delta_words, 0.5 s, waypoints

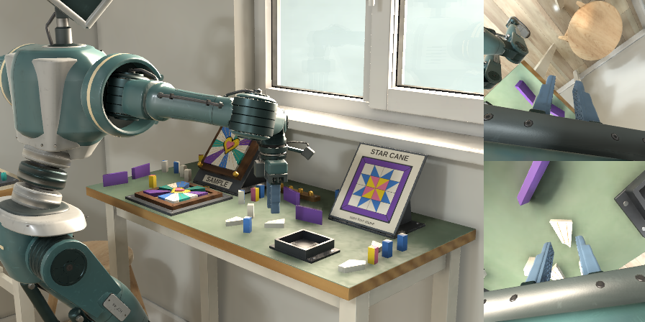R 69 519 1599, 0 100 -1, 16 -1 -99, 35. L -494 417 2097, 0 100 -1, 18 1 98, 28. Base. Camera 572, 0 25 97, 100 2 0

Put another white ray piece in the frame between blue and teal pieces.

R left 1 down 34 near 1 cw 1 L right 0 B500500500
